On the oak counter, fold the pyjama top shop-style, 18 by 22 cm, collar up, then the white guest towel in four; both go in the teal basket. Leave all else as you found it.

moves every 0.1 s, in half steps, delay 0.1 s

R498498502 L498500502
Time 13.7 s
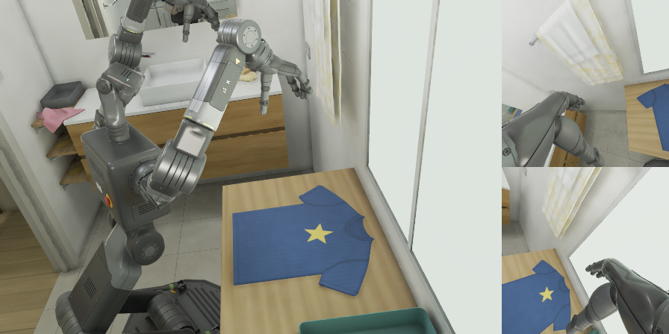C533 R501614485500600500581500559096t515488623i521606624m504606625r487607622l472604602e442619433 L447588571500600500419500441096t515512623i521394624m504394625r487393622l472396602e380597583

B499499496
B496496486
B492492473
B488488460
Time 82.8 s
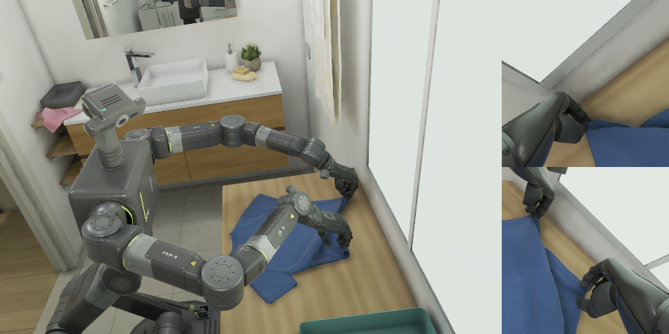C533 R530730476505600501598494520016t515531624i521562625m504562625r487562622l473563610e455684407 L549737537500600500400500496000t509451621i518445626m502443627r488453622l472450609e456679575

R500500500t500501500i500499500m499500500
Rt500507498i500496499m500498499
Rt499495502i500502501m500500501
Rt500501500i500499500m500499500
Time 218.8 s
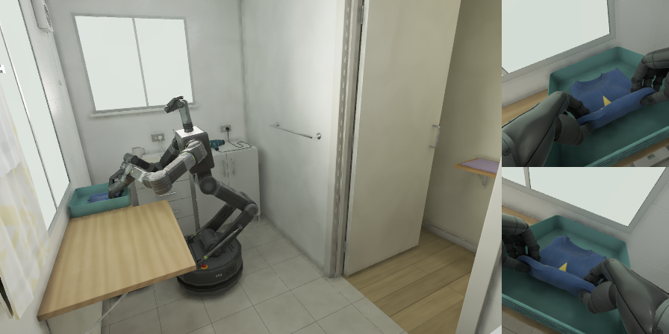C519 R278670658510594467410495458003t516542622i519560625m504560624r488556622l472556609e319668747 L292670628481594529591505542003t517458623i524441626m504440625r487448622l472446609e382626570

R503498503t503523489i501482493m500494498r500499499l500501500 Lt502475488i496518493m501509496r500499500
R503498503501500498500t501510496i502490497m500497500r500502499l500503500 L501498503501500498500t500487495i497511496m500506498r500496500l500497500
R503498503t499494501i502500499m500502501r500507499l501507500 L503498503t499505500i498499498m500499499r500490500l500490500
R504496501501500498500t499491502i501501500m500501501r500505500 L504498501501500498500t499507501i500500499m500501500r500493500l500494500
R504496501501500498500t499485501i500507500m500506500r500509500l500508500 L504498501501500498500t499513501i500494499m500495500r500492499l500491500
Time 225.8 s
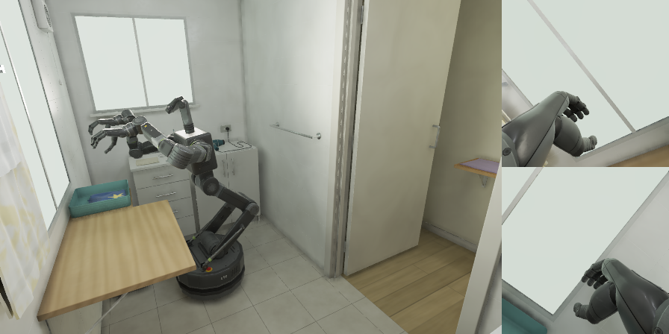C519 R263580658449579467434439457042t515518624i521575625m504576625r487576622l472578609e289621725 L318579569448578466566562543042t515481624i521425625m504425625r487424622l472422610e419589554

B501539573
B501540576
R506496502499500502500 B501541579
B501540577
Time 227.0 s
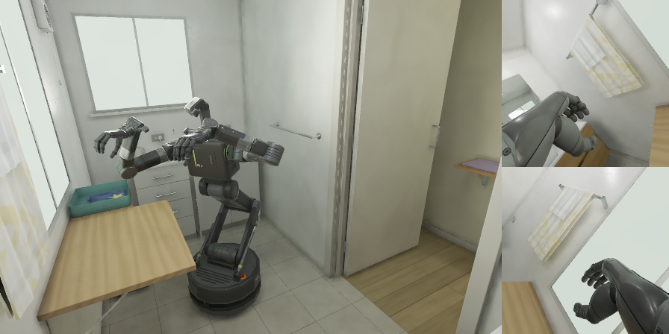C519 R336579548476579443470438427042t515518624i521575625m504576625r487576622l472578609e319622619 L432579506476578443530562572042t515481624i521425625m504425625r487424622l472422610e523589551

B501504508
B503503506
B507504513
B511507524
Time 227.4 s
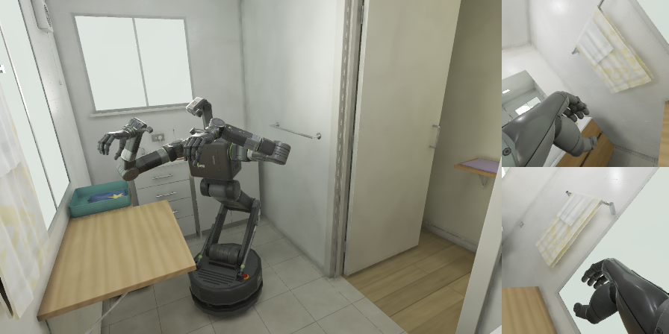C519 R342579542478579442473438426042t515518624i521575625m504576625r487576622l472578609e323622612 L439579504479578442527562574042t515481624i521425625m504425625r487424622l472422610e529589553

B516511535
B520515543
B524518551
B527520558
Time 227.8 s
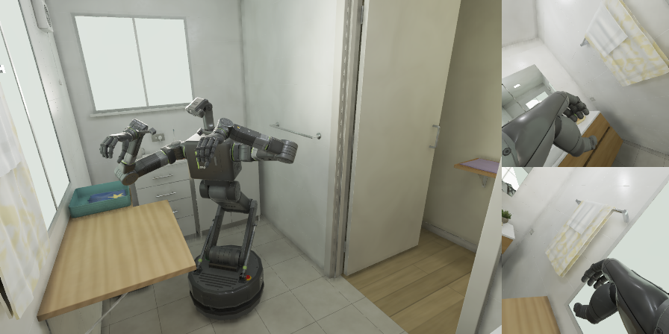C519 R355579525484579440480438424042t515518624i521575625m504576625r487576622l472578609e329622593 L456579497485578440520562576042t515481624i521425625m504425625r487424622l472422610e540589554

B529522564
B532524571
B534525575
B535527578
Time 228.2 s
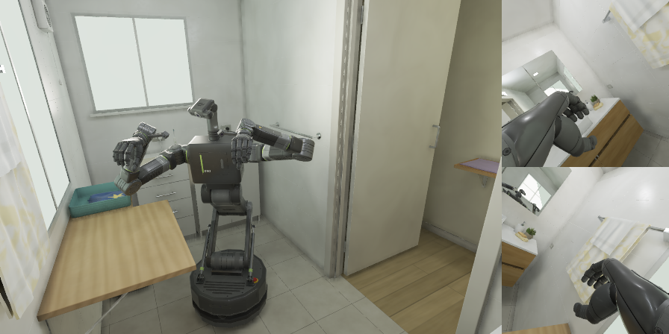C519 R386580496496579438495438422042t515518624i521575625m504576625r487576622l472578609e347622558 L490579487497578438505562578042t515481624i521425625m504425625r487424622l472422610e562589560

B536528580
B537529582
B536528582
B535527578
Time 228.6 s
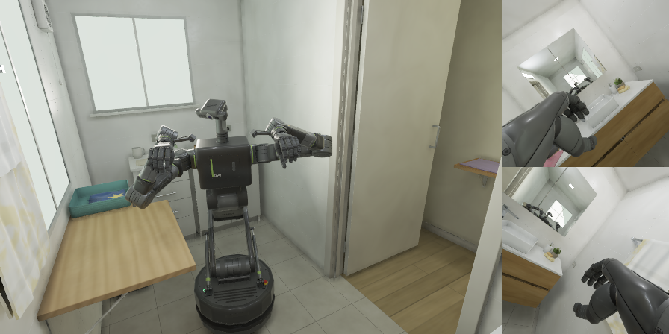C519 R431579469511579439514438423042t515518624i521575625m504576625r487576622l472578609e379622519 L535579485512578439486562577042t515481624i521425625m504425625r487424622l472422610e587589573

B534526575
B532525571
B530523566
B527520559
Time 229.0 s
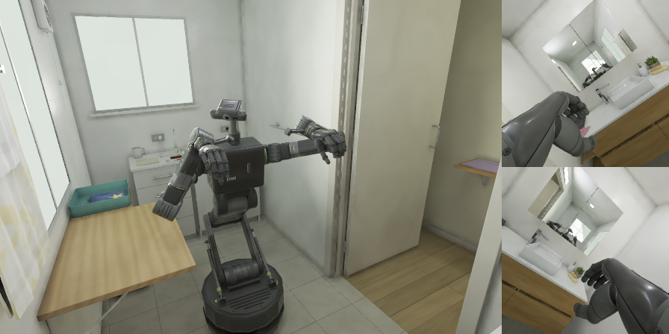C519 R480579454525579443532438428042t515518624i521575625m504576625r487576622l472578609e418622491 L577579494525578443468562572042t515481624i521425625m504425625r487424622l472422610e607589591

B524517553
B520514544
B517512536
B512509527
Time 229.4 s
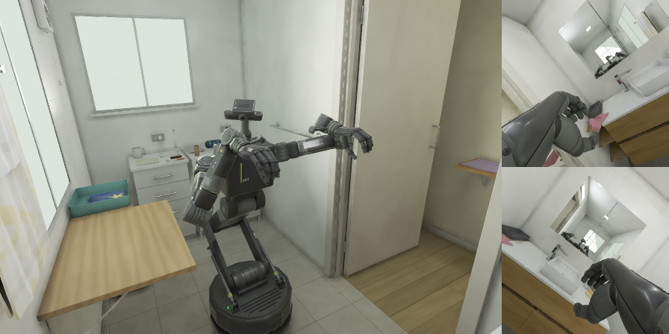C519 R516579450533579448543438434042t515518624i521575625m504576625r487576622l472578609e448622477 L605579505534578448457562566042t515481624i521425625m504425625r487424622l472422610e619589606

B508506517
B504502508
hold
hold
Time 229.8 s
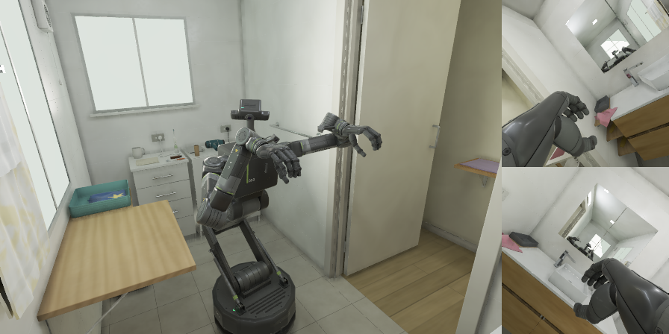C519 R529579450536579450547438437042t515518624i521575625m504576625r487576622l472578609e459622473 L615579511537578450453562563042t515481624i521425625m504425625r487424622l472422610e622589612

hold
hold
hold
hold
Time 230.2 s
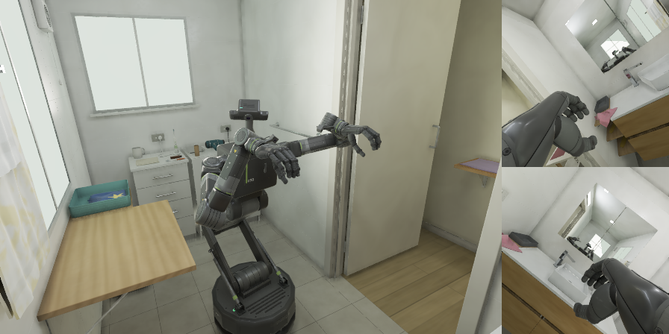C519 R528579450536579450546438437042t515518624i521575625m504576625r487576622l472578609e459622473 L614579510537578450454562563042t515481624i521425625m504425625r487424622l472422610e622589612

hold
hold
R497498501 B500500501
B502499506
B505497514
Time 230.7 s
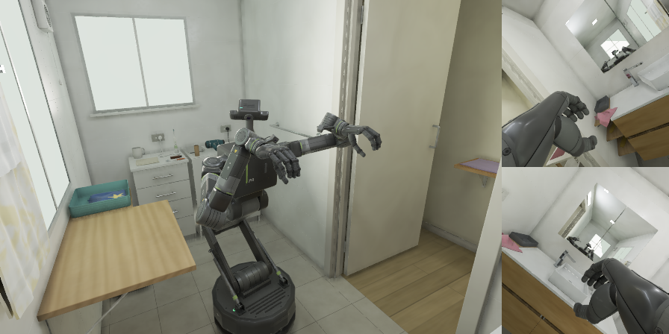C519 R528579450536579450547438437042t515518624i521575625m504576625r487576622l472578609e459622473 L614579510537578450453562563042t515481624i521425625m504425625r487424622l472422610e622589612

B507495522
B510493529
B512491535
B515490542
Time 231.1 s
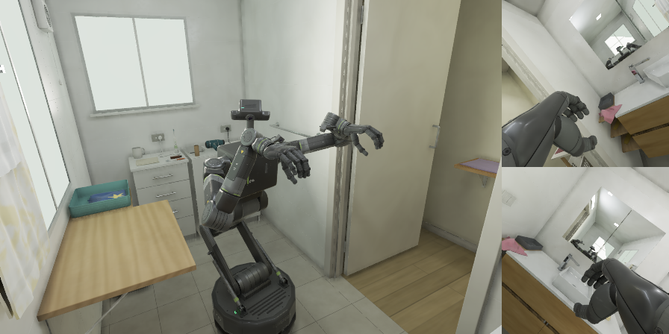C519 R537580449539579452550438440042t515518624i521575625m504576625r487576622l472578609e466622468 L619579515540578453450562560042t515481624i521425625m504425625r487424622l472422610e621589616

B517489549
B519488555
B521487560
B523486565
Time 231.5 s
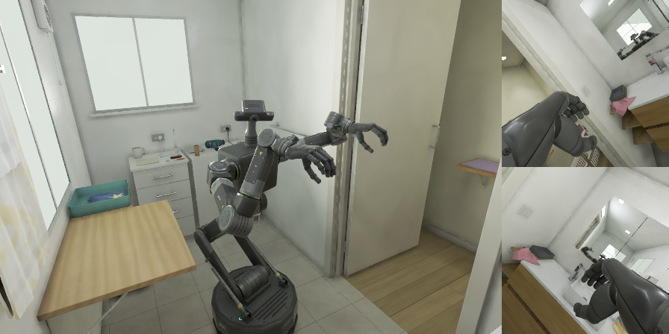C519 R558580449546579458558438447042t515518624i521575625m504576625r487576622l472578609e485622457 L629579525546578459442562552042t515481624i521425625m504425625r487424622l472422610e617589626

B525485570
B526484575
B527484578
B528484579
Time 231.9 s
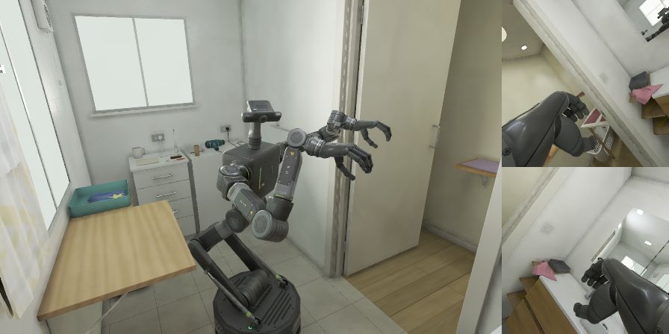C519 R588580454553579469568438461042t515518624i521575625m504576625r487576622l472578609e515622447 L642579543554578469432562539042t515481624i521425625m504425625r487424622l472422610e608589640

B529483581
B529482584
B529482584
B529482584
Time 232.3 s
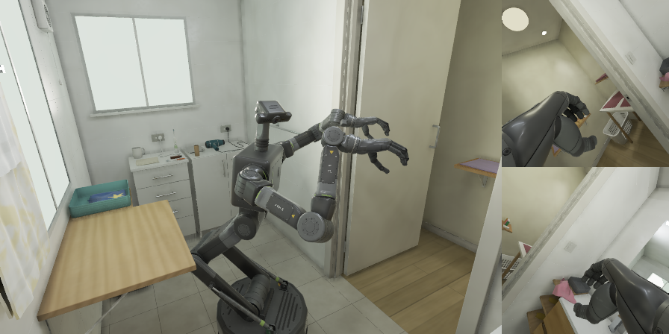C519 R621580467559579483576438479042t515518624i521575625m504576625r487576622l472578609e552622443 L651579567560578483424562521042t515481624i521425625m504425625r487424622l472422610e595589653

B529483583
B529483582
B528483578
B527484577
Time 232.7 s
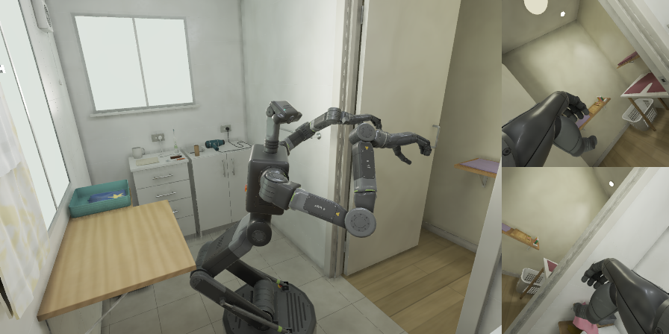C519 R650580489562579498579438498042t515518624i521575625m504576625r487576622l472578609e589622448 L654579594562578499422562502042t515481624i521425625m504425625r487424622l472422610e579589663

B526485574
B524485569
B522486564
B521487559
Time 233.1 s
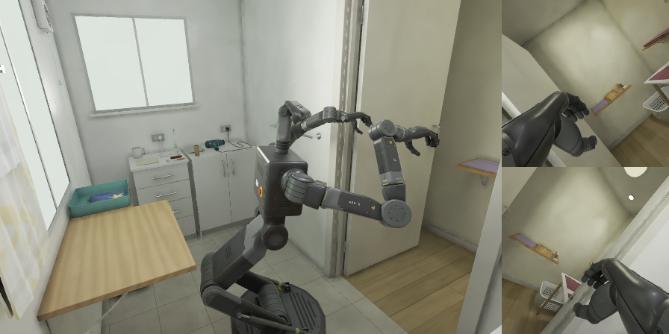C519 R671580514561579512577438516042t515518624i521575625m504576625r487576622l472578609e621622461 L652579617561578513423562484042t515481624i521425625m504425625r487424622l472422610e562589667

B519488553
B516490547
B514491542
B511492534
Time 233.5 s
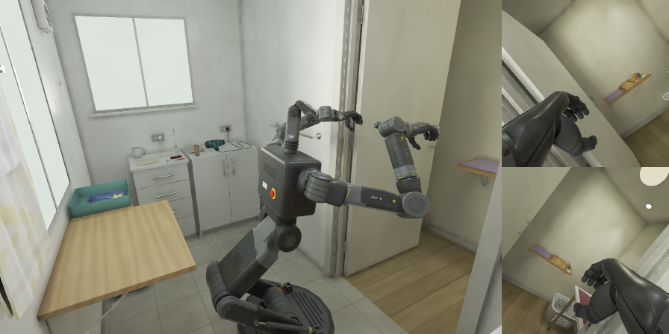C519 R682580535558579522573438528042t515518624i521575625m504576625r487576622l472578609e642622475 L646579634558578523427562472042t515481624i521425625m504425625r487424622l472422610e550589669

B509494527
B507496520
B504497512
hold
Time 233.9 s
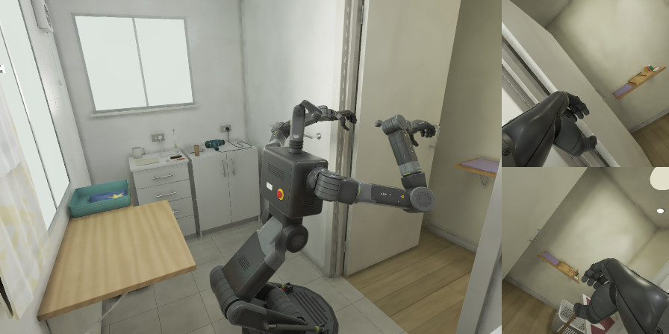C519 R686580547556579527571438535042t515518624i521575625m504576625r487576622l472578609e651622483 L642579642556578528430562465042t515481624i521425625m504425625r487424622l472422610e543589669

hold
hold
hold
hold
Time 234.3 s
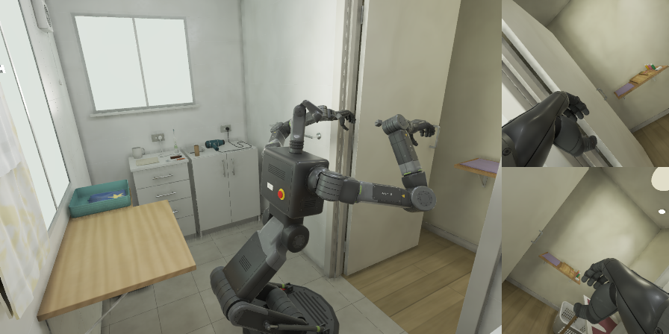C519 R686579548556579527570438535042t515518624i521575625m504576625r487576622l472578609e652622484 L641579643555578528430562465042t515481624i521425625m504425625r487424622l472422610e543589668

hold
B500501504
B499502510
B497503518
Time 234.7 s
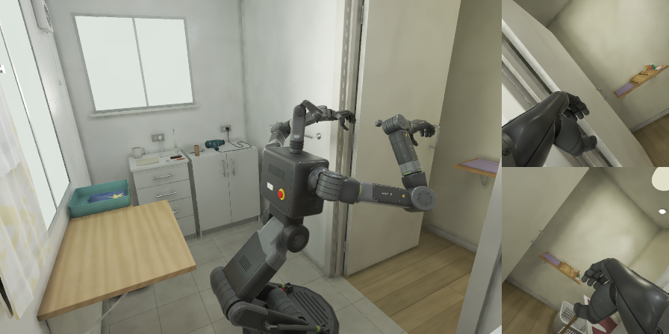C519 R687580549555579528570438535042t515518624i521575625m504576625r487576622l472578609e652622484 L641579643555578528430562465042t515481624i521425625m504425625r487424622l472422610e542589669

B496505526
B495506532
B494508539
B494509546
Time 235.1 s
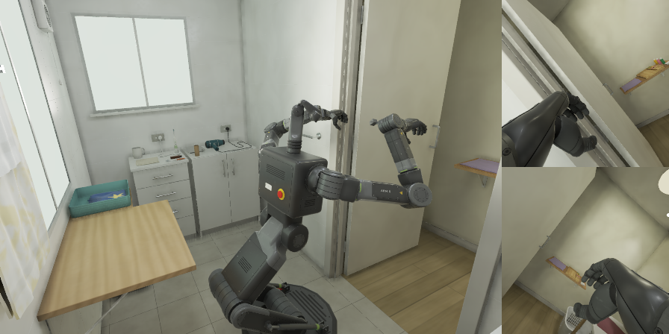C519 R683580560553579532567438540042t515518624i521575625m504576625r487576622l472578609e653622494 L631579651553578532433562460042t515481624i521425625m504425625r487424622l472422610e530589669

B493510552
L498498499 B492511558
B491512563
B490512568
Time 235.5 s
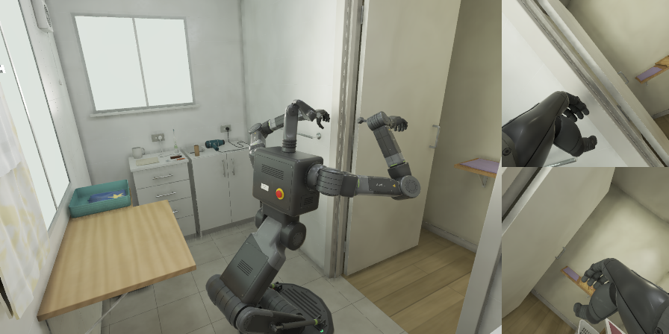C519 R673580585548579539561438550042t515518624i521575625m504576625r487576622l472578609e654622514 L607579667547579540440562450042t515481624i521425625m504425625r487424622l472422610e505589669

B489513572
B488514575
B488515579
B488515582
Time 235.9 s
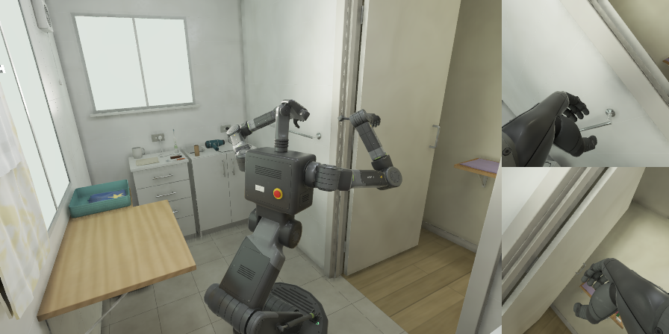C519 R652580615538579549548438562042t515518624i521575625m504576625r487576622l472578609e649622542 L571579681538578549452562438042t515481624i521425625m504425625r487424622l472422610e471589662

B488515582
B487515584
B487515584
B488515583
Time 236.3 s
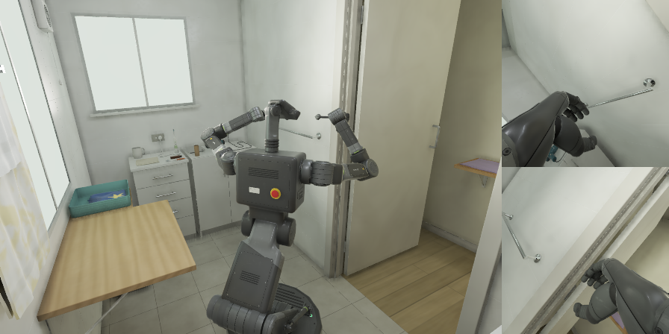C519 R621580645525579556531438572042t515518624i521575625m504576625r487576622l472578609e636622573 L526579688524578557469562428042t515481624i521425625m504425625r487424622l472422610e433589644

B488515582
B488515582
B488515579
B489514575
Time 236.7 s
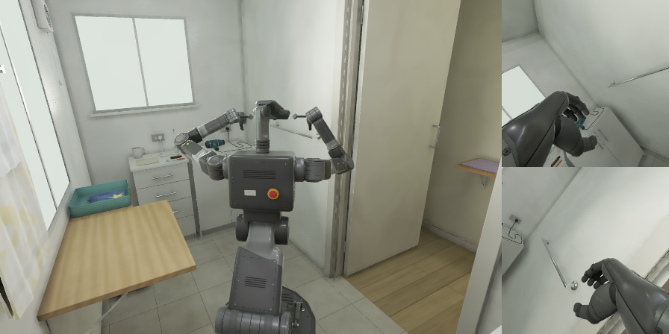C519 R583580665510579561512438578042t515518624i521575625m504576625r487576622l472578609e616622599 L480579683510578561488562422042t515481624i521425625m504425625r487424622l472422610e402589618

B490513571
B490512567
B491512562
B492511557
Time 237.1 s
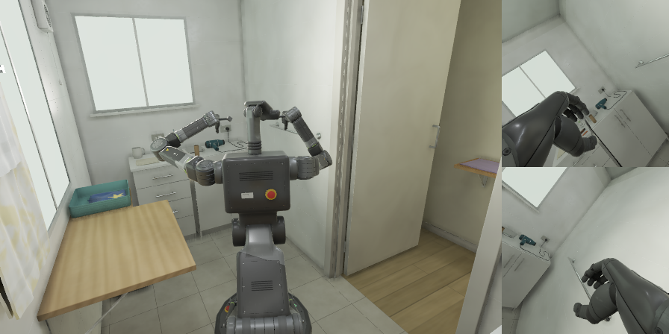C519 R547580674497579562495438578042t515518624i521575625m504576625r487576622l472578609e593622618 L442579670496578562505562422042t515481624i521425625m504425625r487424622l472422610e380589589

B493509551
B493508546
B494507538
B495506531
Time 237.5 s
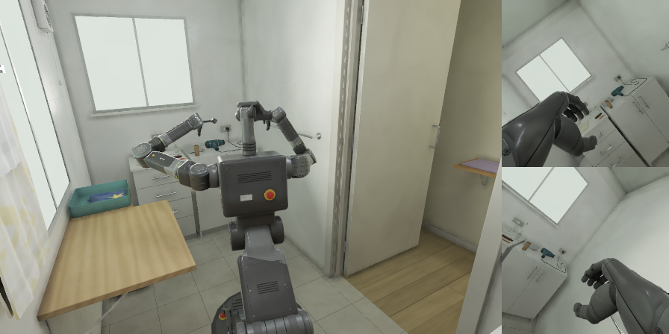C519 R520580676487579560483438577042t515518624i521575625m504576625r487576622l472578609e575622628 L417579655486578560517562424042t515481624i521425625m504425625r487424622l472422610e369589566

B497505524
B498504518
B499502510
hold
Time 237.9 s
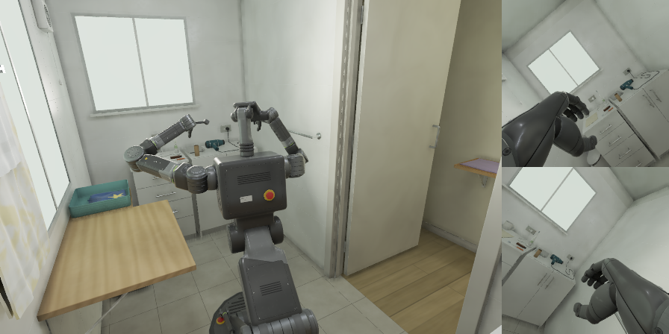C519 R506579675482579559477438575042t515518624i521575625m504576625r487576622l472578609e565622631 L406579647481578559523562425042t515481624i521425625m504425625r487424622l472422610e365589553

hold
hold
B502500501
B505501502
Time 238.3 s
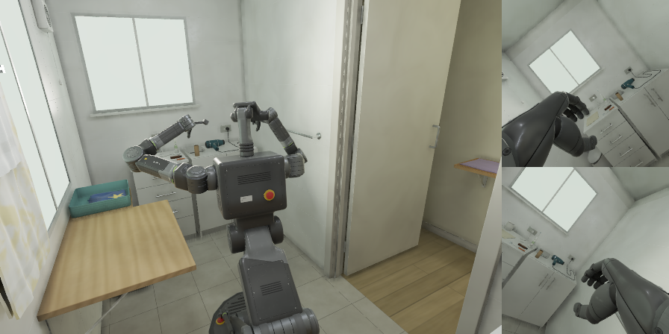C519 R506580676482579559476438575042t515518624i521575625m504576625r487576622l472578609e564622632 L405579646481578559524562425042t515481624i521425625m504425625r487424622l472422610e364589552

B510501502
B515502503
B520502505
R499500502 B524503506
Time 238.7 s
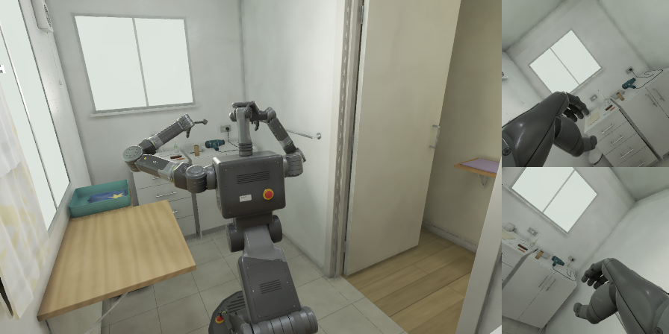C519 R503579679481578559476438575042t515518624i521575625m504576625r487576622l472578609e562622636 L403579649481578559524562426042t515481624i521425625m504425625r487424622l472422610e363589555

B528503506
B532503507
B536504508
B540505509
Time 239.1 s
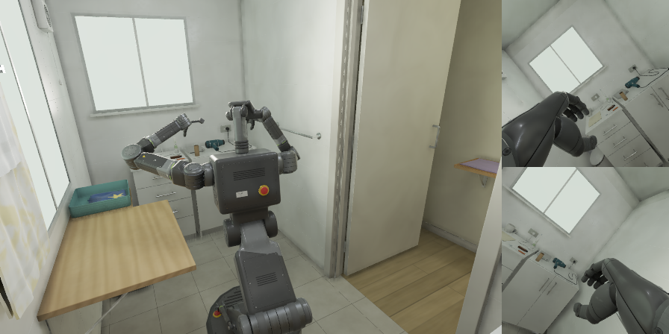C519 R496580690480579559474438574042t515518624i521575625m504576625r487576622l472578609e555622648 L396579658479578559526562426042t515481624i521425625m504425625r487424622l472422610e358589564

B544505510
B547505511
B550506512
B553506513
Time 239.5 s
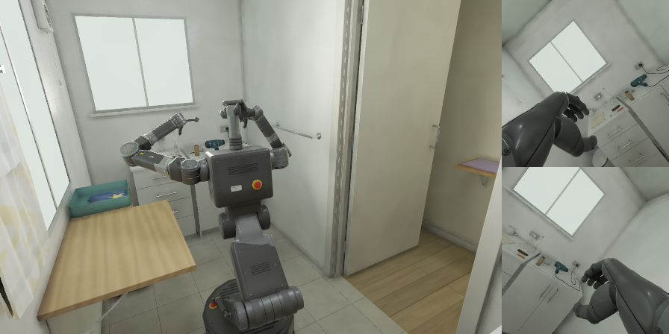C519 R483580708478579558472438574042t515518624i521575625m504576625r487576622l472578609e544622667 L385579673478578558528562427042t515481624i521425625m504425625r487424622l472422610e349589577

B556507513
B559507514
B560507514
B562507514
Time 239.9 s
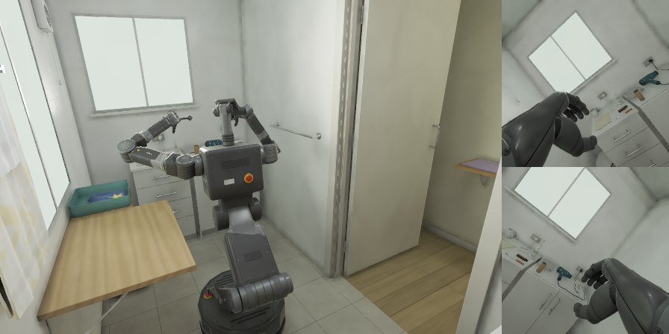C519 R467580730476579557469438572042t515518624i521575625m504576625r487576622l472578609e529622691 L369579691475578557531562428042t515481624i521425625m504425625r487424622l472422610e338589594

B564508514
B566508515
B566508516
B566508516
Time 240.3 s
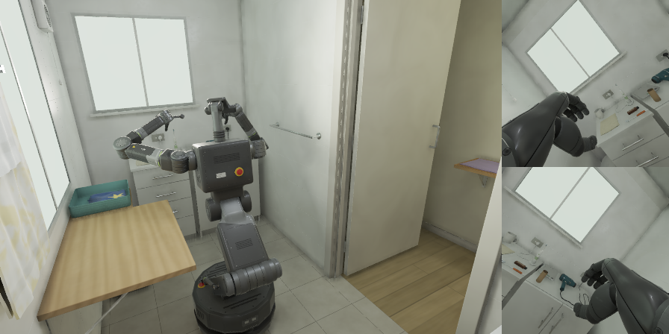C519 R447579754474579556466438571042t515518624i521575625m504576625r487576622l472578609e510622718 L351579711473578556534562429042t515481624i521425625m504425625r487424622l472422610e324589612

B566508515
B568508515
B567508516
B566508516
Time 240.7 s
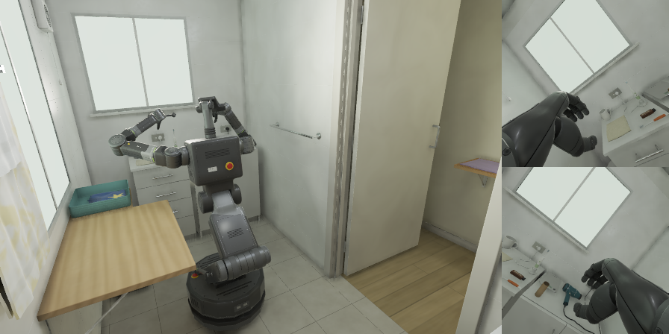C519 R424579778471579555463438569042t515518624i521575625m504576625r487576622l472578609e490622746 L331579730470578555537562431042t515481624i521425625m504425625r487424622l472422610e308589631

B565508515
B563507514
B561507514
B560507514
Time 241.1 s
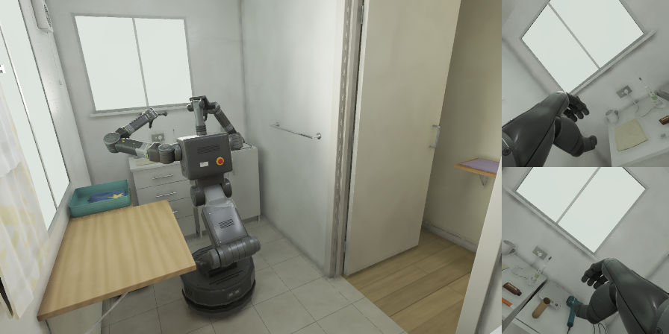C519 R401580801469579553460438568042t515518624i521575625m504576625r487576622l472578609e468622771 L310579749468579553540562433042t515481624i521425625m504425625r487424622l472422610e293589648

B558507514
B555506513
B553506512
B549506511
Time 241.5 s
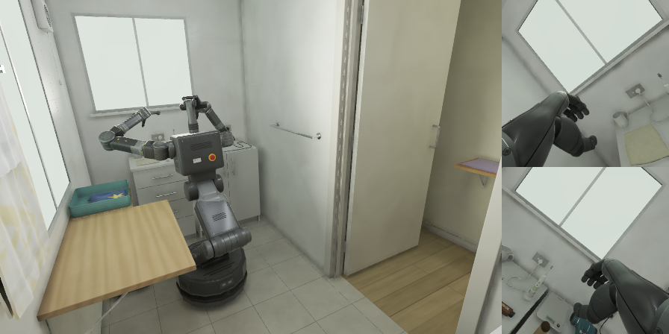C519 R380580820466579552457438566042t515518624i521575625m504576625r487576622l472578609e448622794 L291579765466578552543562435042t515481624i521425625m504425625r487424622l472422610e278589663

B547506511
B542505510
B538504509
B535504508
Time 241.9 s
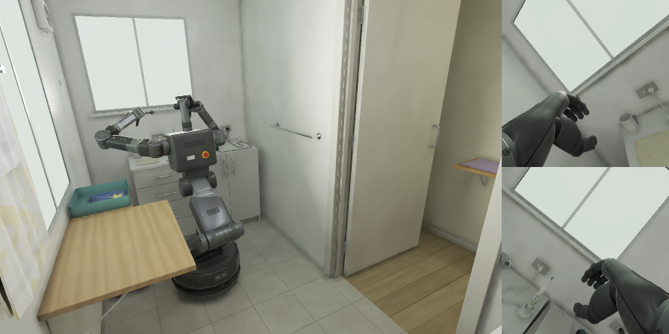C519 R362580835465579551455438564042t515518624i521575625m504576625r487576622l472578609e431622811 L275579777464579550545562436042t515481624i521425625m504425625r487424622l472422610e265589675

B531503507
B527503506
B523502506
B518502504
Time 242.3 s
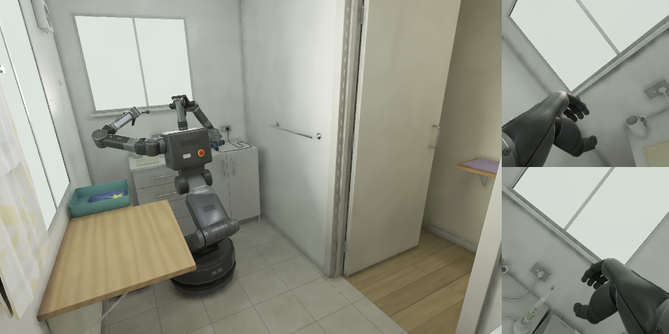C519 R350580845464579550453438563042t515518624i521575625m504576625r487576622l472578609e420622822 L265579785463578550547562437042t515481624i521425625m504425625r487424622l472422610e257589683

B513502503
B509501502
hold
hold
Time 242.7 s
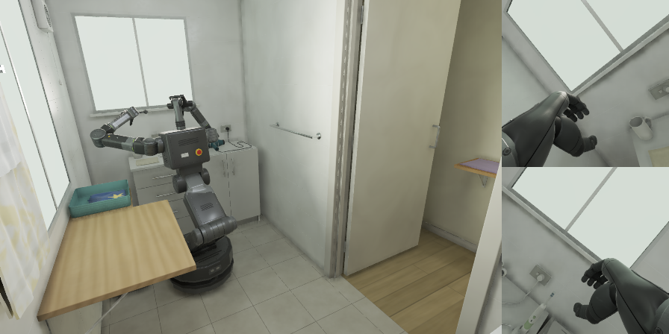C519 R344580849463579550453438563042t515518624i521575625m504576625r487576622l472578609e414622827 L260579788462578549547562437042t515481624i521425625m504425625r487424622l472422610e253589686

hold
hold
hold
R487510488496500499500 L499514502497504497500
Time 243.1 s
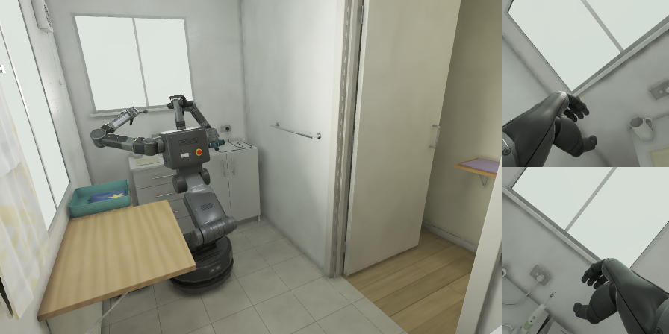C519 R345579849463579550453438563042t515518624i521575625m504576625r487576622l472578609e414622827 L260579788462578549547562438042t515481624i521425625m504425625r487424622l472422610e253589686

R475522473492500498500 L502530501494506492500
R464530463489500496500 L500542500491508489500
R460534460487500496500 L499546502491510489500
R456540459487500496500 L499552504489512488500
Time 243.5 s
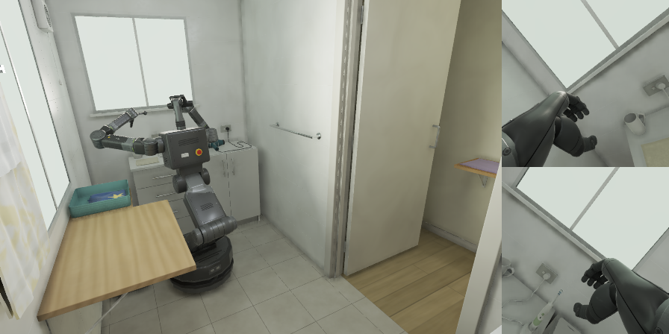C519 R340584845464581546452442566042t515518624i521575625m504576625r487576622l472578609e410623827 L260585788468582547548557433042t515481624i521425625m504425625r487424622l472422610e252591685

R455546456485500493500 L501556504488512486500
R453552456483500493500 L500560506488512486500
R451556457483500495500 L499564508488514486500e499516491
R448560458483500495500 L499568510487514488500
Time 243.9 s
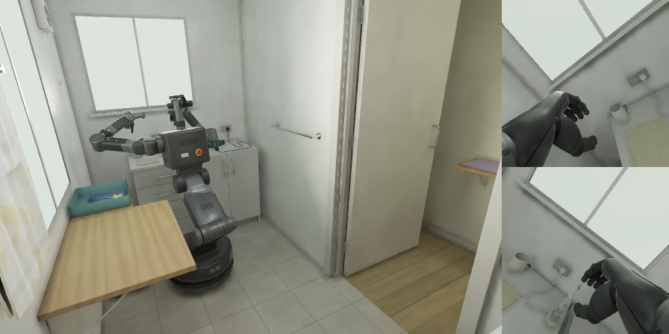C519 R330594836468587537450452571042t515518624i521575625m504576625r487576622l472578609e401625824 L260597789480588542547547425042t515481624i521425625m504425625r487424622l472422610e251596683

R448564460483500495500 L499572510485514487500
R448568465483500495500 L501574511485514487500
R447572468483500495500e478522483 L500574513487514488500
R446574472483500495500e490510493 L500574515487514488500
